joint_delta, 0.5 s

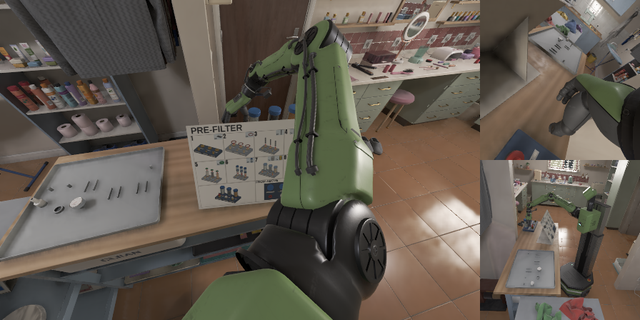R joints -47 124 65 60 77, 499 -488 136, 0 -4 -100, 55 83 -4, 52, tips 15 13 124, 23 80 126, 6 80 125, -10 41 66. Torso joints 629. Base. Head -49 48. Camera 102 -60 562, 44 -50 -75, -75 -66 0

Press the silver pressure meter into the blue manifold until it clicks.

R501501502498501501t500500500i500500500m500500500r500500500 B500500636 E500500
